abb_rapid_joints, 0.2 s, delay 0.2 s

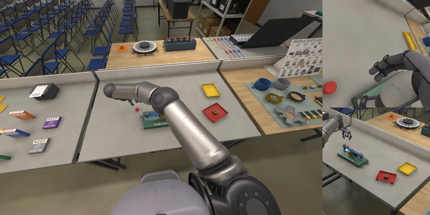R joints 99 -18 54 49 92 88 -55, 557 89 913, 0 -1 -100, 49 -87 1, 36, tips 12 15 105, 20 64 105, 5 63 105, -8 34 55. Torso joints 789. Base. Head -8 55. Camera 123 -9 1451, 57 -8 -82, -14 -99 0
MoveAbsJ [98.6,-17.7,53.8,49.2,91.5,88.4,-55.0], vmax, fine, tool0;
g_MoveTo 35.9;
Set_thumb [12.0,14.9,104.9];
Set_index [20.2,63.5,105.2];
Set_middle [4.8,63.3,105.5];
Set_ring [-8.2,33.9,55.3];
Set_torso [789.4];
Set_base [0.0,0.0,0.0];
Set_head [-7.9,55.0];

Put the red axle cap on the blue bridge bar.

MoveAbsJ [98.7,-7.3,48.1,68.6,72.1,53.4,-79.0], vmax, fine, tool0;
g_MoveTo 36.4;
Set_thumb [12.1,14.6,104.9];
Set_index [20.2,64.0,105.2];
Set_middle [4.8,63.3,105.4];
Set_ring [-8.2,33.8,54.9];
Set_head [-7.8,54.9];
